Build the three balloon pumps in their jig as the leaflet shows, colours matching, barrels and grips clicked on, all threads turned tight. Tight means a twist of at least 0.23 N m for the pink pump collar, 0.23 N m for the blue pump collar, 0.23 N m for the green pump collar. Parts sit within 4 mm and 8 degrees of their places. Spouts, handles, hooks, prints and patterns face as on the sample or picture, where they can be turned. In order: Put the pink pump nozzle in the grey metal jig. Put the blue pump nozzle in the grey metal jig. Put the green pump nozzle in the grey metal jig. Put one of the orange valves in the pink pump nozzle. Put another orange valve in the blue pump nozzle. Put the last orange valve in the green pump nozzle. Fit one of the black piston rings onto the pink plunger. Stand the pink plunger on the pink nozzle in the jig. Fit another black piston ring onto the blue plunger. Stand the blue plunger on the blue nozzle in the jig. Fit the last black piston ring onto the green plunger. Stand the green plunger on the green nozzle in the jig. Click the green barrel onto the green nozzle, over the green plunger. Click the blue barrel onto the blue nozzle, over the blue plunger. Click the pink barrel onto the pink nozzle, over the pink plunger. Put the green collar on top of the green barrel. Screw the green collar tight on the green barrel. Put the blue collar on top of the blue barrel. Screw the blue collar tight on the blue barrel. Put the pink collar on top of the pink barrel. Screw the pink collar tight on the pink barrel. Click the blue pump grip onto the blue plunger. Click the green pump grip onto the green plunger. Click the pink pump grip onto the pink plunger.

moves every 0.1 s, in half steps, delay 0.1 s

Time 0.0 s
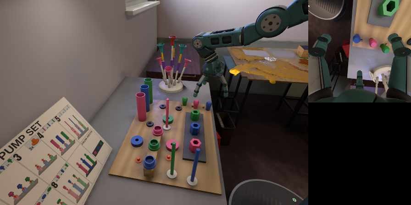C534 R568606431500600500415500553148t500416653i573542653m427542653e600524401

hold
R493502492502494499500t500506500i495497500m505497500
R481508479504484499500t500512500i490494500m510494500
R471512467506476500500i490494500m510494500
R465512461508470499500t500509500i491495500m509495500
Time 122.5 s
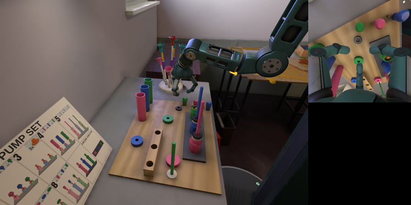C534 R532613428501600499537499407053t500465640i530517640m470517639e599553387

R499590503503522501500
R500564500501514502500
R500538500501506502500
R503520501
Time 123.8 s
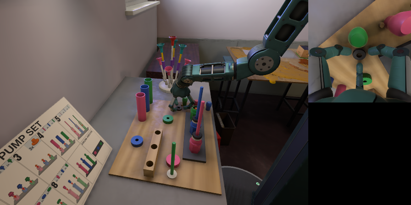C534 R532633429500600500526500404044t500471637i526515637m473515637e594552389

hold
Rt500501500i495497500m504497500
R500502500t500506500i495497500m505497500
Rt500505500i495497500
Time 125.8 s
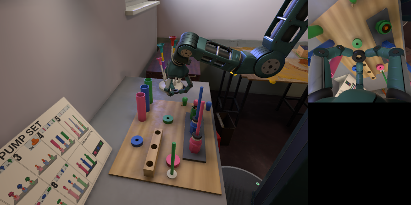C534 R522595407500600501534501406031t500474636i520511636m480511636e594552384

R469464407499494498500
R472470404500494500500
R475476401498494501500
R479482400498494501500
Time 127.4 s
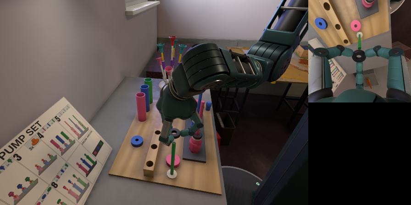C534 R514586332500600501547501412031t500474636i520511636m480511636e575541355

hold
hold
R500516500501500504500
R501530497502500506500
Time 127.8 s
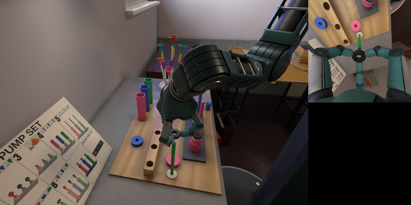C534 R514586333499600500547501412031t500474636i520511636m480511636e575541355

R501532497
R500528500499500503500
R501528502
R501532502
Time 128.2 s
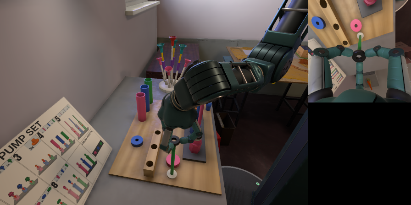C534 R514593332497600501547502412031t500474636i520511636m480511636e577542355

R500542500
R500554500
R499560498
R499560498501500502500i497497499
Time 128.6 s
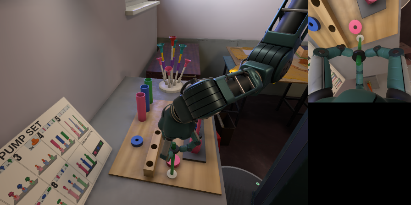C534 R514604332497600501547502412031t500474636i520511636m480511636e577542356

R500548500
R501534502
R500520500
R500510500
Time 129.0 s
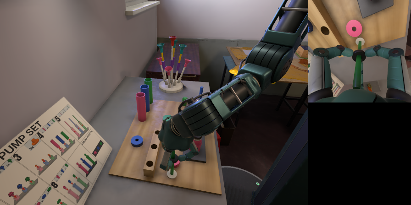C534 R514613332496600501547503412031t500474636i520512636m480511636e576541355

R500504500
hold
hold
R500498500499500496500i497498498m503498498
R501496502498500492500t500501500i499499500m501499500
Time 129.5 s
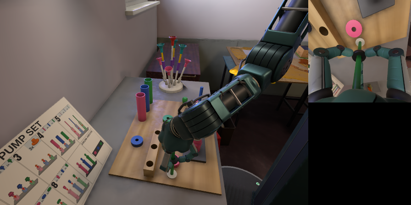C534 R514614332496600501547503412031t500474636i520512636m480511636e576541355

R501498502498500494500t500499500i501500500m499500500
R500500500t500498500i501501500m499501500
Rt500498500i502501500m498501500
Rt500497500i502501500m498501500
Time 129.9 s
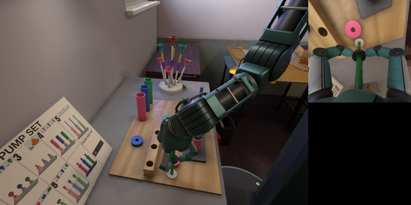C534 R514614332500600500547500412034t500473636i521512637m479512637e574541355

Rt500497500i503502500m497502500
Rt500499500i503502500m497502500
hold
Rm498501500
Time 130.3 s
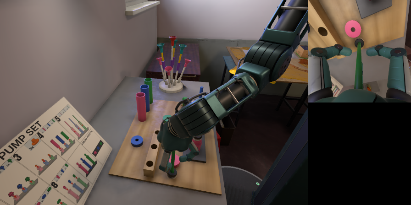C534 R514614332500600500547500412040t500470636i524514637m476514637e574541355

Rt500499501i497498500m502499500
Rt500504501i495497500m505497500
R500502500t500506500
Ri495497500m505497500
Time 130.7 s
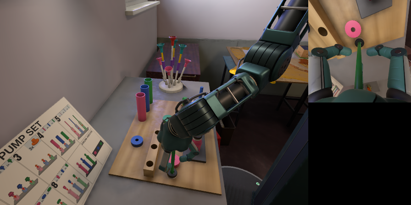C534 R514614332500600500547500412039t500470637i523513637m477513637e574541355

Rt500504500i495497500m505497500
Rt500503500i495497500m505497500
Rt500503500i495497500m505497500
Rt500504500i495497500m505497500
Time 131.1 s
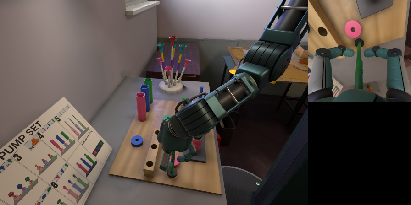C534 R514614332500600500547500412024t500477637i516509637m483510637e574540354

Rt500504500i495497500m505497500
Rt500505500i495497500m505497500
Rt500505500i495497500m505497500
Rt500505499i495497499m505497499
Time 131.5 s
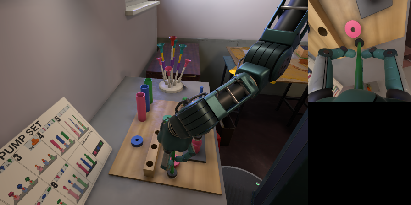C534 R514614332500600500547500412013t500482637i511507637m488507637e574540354

Rt500505499i495497499m505497499
Rt500502498i497498497m503498497
Rt500504497i494496495m506497495
Rt500506495i491495492m509495492
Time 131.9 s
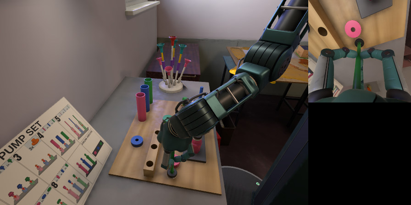C534 R514614332500600500547500412007t500485637i509505637m491505637e574540354

hold
R500498500
R501484502t500505497
R501466502
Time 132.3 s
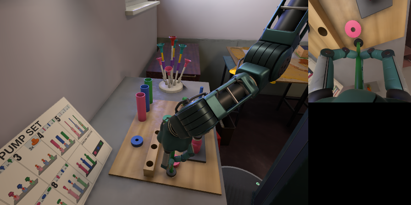C534 R514614332500600500547500412006t500485636i508505637m491505636e574540355

R497440511
R495418525
R494414546
R491420566
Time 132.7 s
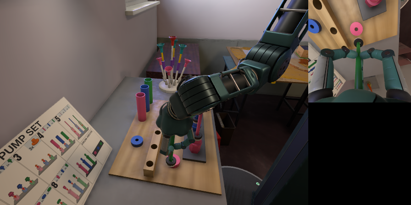C534 R513599336499600500547500412006t500485636i508505637m491505636e576542357

R493432584
R496444594
R504456599
R514464603
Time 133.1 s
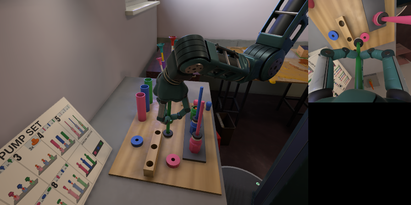C534 R512585354499600499547500412006t500485636i508505637m491505636e578545365

R526474603
R538480599
R549486596
R560490590
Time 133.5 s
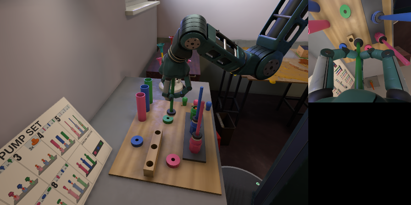C534 R519580379499600499547500412006t500485636i508505637m491505636e586550376

R570494583
R579498576
R586508565
R587518556
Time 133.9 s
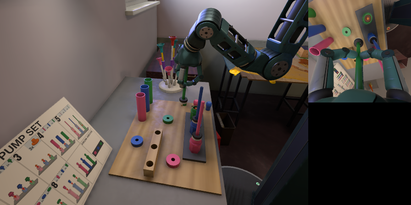C534 R536579396499600499547500412006t500485636i508505637m491505636e602553382

R575534544
R558548530
R535546516
R512534505
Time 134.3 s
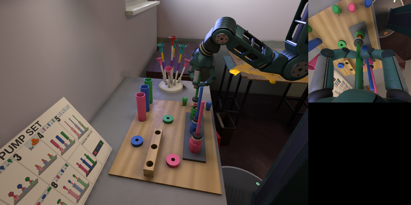C534 R548587404500600500547500412006t500485636i508505637m491505636e616554381

R500520500
hold
R500502500
hold
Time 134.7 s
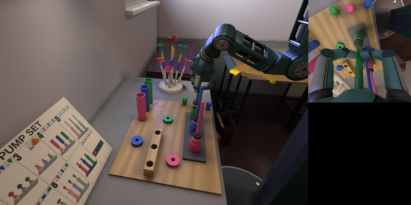C534 R548591404500600500547500412006t500485636i508505637m491505636e619554381

hold
R500500500
hold
R498506501497500499500
R501510502495500497500
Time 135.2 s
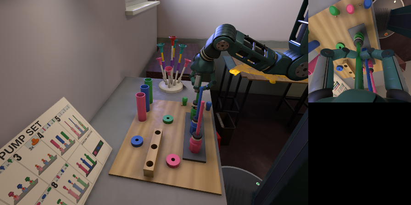C534 R548591404500600500547500412006t500485636i508505637m491505636e619554381

R501514502495500497500
R501516502
R501514502
R500510500
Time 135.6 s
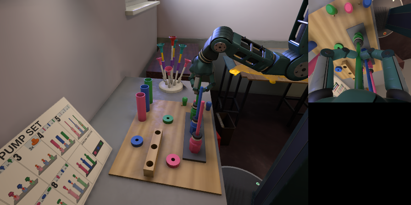C534 R548594404501600497547497412006t500485636i508505637m491505636e619554381

R500506500
R502504499
hold
R500504500
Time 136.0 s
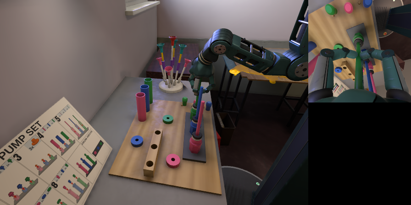C534 R549595404501600497547497412006t500485636i508505636m491505636e619554381

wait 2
Rt500504498i493496495m507496495
R500506500t500501499i497498498m503498498
Rt500499500i501500500m499500500
Rt500499500
Rt500498500i502501500m498501500
R500502500t500497500i502501500m498501500
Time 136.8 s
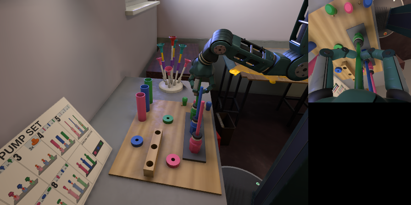C534 R548595404501600497547497412009t500484636i510506636m490506636e619554381

R500486500t500494500i506503500m494503500
R500466500t500489501i512507500m488507500
R500440500t500486502i515509500m485509500
R500420500t500488503i514508501m487508501
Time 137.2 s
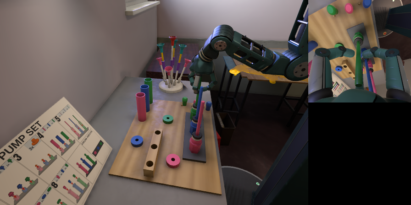C534 R549588404501600497547497412031t500473636i519511636m480511636e617554381

R500412500t500494501
R499418503499502498500t500499499i504502500
R498438515
R497460530500502500500
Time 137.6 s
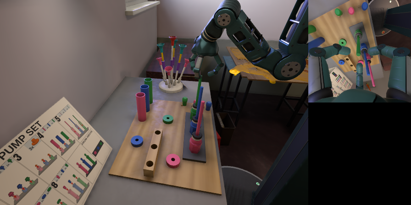C534 R548572405501600497546497411048t500467637i528516637m473516637e610554382

R487482546
R473502555502500499500
R454522540504500501500
R442538514
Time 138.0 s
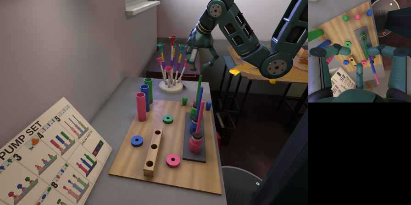C534 R544570414501600498546498411047t500468636i528516636m472516637e602553385

R446552494503502501500
R458560486503502501500
R477552488
R494534495
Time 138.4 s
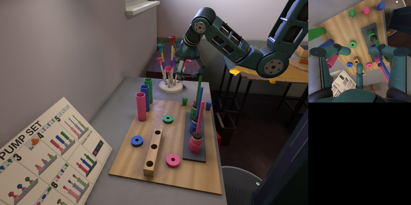C534 R534581413501600499545499411047t500468636i528516636m472516637e599553385

R500516500
hold
hold
Ri501500500
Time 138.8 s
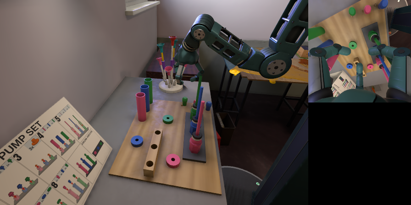C534 R533585413500600500545499411047t500468636i528516636m472516637e600553384

Rt500494506i506503506m494503506
R502500499t500483512i519511514m481511514
Rt500465516i530518516m469518516
Rt500456510i535520510m465520510
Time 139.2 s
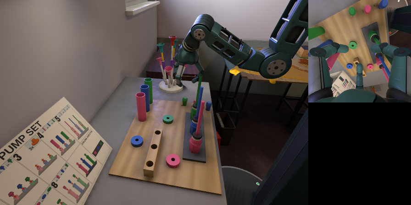C534 R533585413500600500545500411084t500451649i544525650m456526650e600553384

Rt500467504i525514504
Rt500481499i517510499m483510499
hold
hold
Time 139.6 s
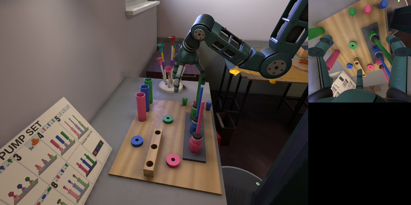C534 R533585413500600500545500411147t500417653i570541653m430541653e600553384

hold
hold
R492500507t500506500i497498500m503498500
R483500514t500513500i492496500m508496500
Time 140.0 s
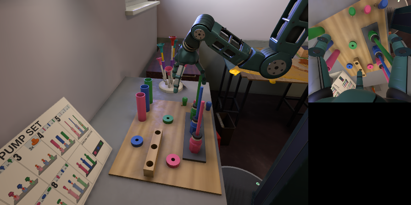C534 R533585413500600500545500411148t500417652i572542652m427542653e600553384

R477500520t500512500i489494500m510494500
R472500524t500509500i490494500m510494500
R465500530t500506500i490494500m510494500
R459500536t500505500i490494500m510494500
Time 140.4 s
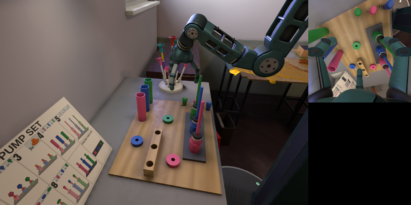C534 R527585418500600499545499411122t500431653i560534653m440535653e593552387

R454500540501502502500t500504500i490494500m510494500
R452500540503504501500t500505500i490494500m510494500
R451500543502506499500t500507500i490494500m510494500
R451502543500506500500t500508500i490494500m510494500
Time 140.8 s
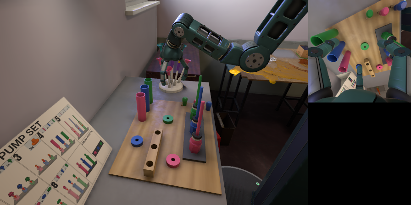C534 R518585426500600500543500410102t500436653i549528653m450529653e586550390

R451502543501506502500t500509500i490494500m510494500
R451502543501506502500t500509500i496498500m509495500
R453504542t500509500i496497500m504497500
R453506542500504500500t500508500i497498500m503498500
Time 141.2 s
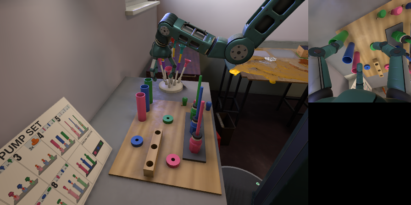C534 R506585435500600500539499408079t500447653i540523653m461522653e574544396

R454506540500504500500t500502500i499499500
R457506537503504501500t500503500i494496499m507496499
R463510530t500502500i499499500m501500500
R470514526t500505500
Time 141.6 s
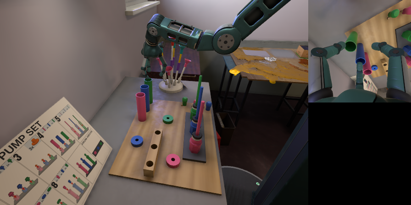C534 R497587443501600500537500407070t500452653i536521652m465520652e564537401

R479516519t500502500i499500500m499500500
R485514513t500504500i501501500m499501500
R492514507t500502500
R496514501
